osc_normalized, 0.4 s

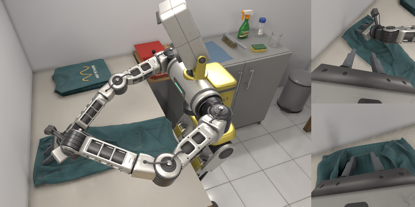R 735 -61 799, 76 -7 -65, -9 -100 0, 44. L 613 104 990, 27 -52 -81, -89 -47 0, 44. Base. Camera 480 738 1748, -24 -69 -68, -94 34 -1

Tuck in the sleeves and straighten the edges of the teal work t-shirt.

[0.038, -0.005, 0.000, -0.002, -0.009, -0.001, 0.17, 0.000, 0.000, 0.000, 0.000, 0.000, 0.000, 0.20, 0.000, 0.000, 0.000]
